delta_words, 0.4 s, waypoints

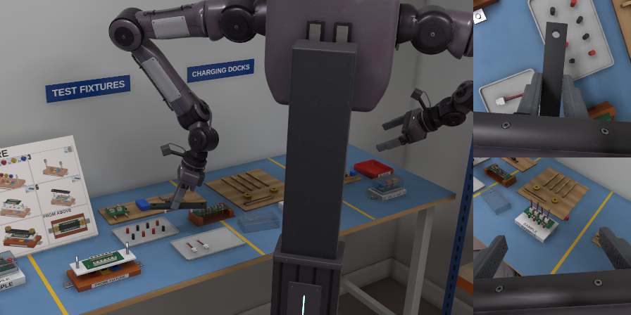R 450 642 1752, -76 52 39, 32 -22 92, 110. L -156 809 1620, -38 92 -4, -10 0 99, 23. Base. Camera 922, 1 38 93, 100 -2 0

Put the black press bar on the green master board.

R right 0 L left 100 down 1 near 116 ccw 18 close 9 B500500500
